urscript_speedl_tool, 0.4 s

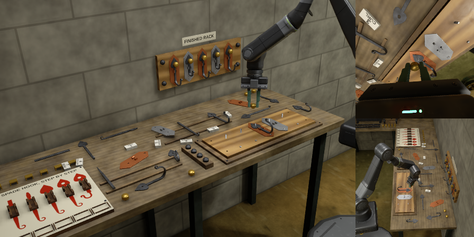R 296 658 1479, -5 98 -21, 97 0 -22, 24. Base. Camera 1572, -2 43 90, 100 5 0

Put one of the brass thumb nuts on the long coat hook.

speedl(in_tool([-0.040, 0.024, 0.118, -0.06, -0.04, -0.30]), a=5)
rq_move(222)
set_base([0.000, 0.000, 0.000])
